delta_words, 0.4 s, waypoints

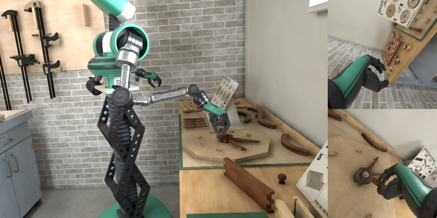R 233 391 1140, 4 99 -9, 94 -7 -35, 15, tips 14 32 124, 23 62 125, 6 62 125, -10 42 59, -22 41 54. L -78 289 2022, 29 82 50, -96 25 13, 26, tips 15 -26 124, 24 -67 126, 7 -68 125, -10 -41 66, -21 -39 59. Base. Camera 1344, -2 23 97, 100 7 0

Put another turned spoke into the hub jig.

R left 2 down 31 near 34 tipaway 4 cw 5 tipleft 2 close 14t501504498i499497499m500499499r499500501l501499501 L right 0t500500500i500501500m500500500r500500500l500500500
